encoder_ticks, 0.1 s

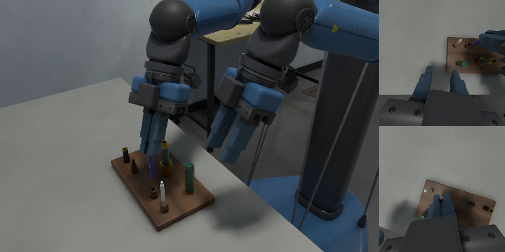R joints -24 19 79 0 -72 0, 598 20 130, 40 19 -90, 41 -91 -1, 6. L joints -11 1 108 0 -83 0, 521 129 158, 42 -9 -90, -20 -98 0, 36. Torso joints 754. Base. Camera 806 441 473, -48 -69 -54, -81 59 -3
1770,2260,2947,2051,1234,2052,6,1923,2054,3275,2053,1106,2044,36,754,0,0,2048

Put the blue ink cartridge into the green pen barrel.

1776,2226,3059,2054,1155,2046,0,1923,2054,3275,2053,1106,2044,36,753,0,0,2048
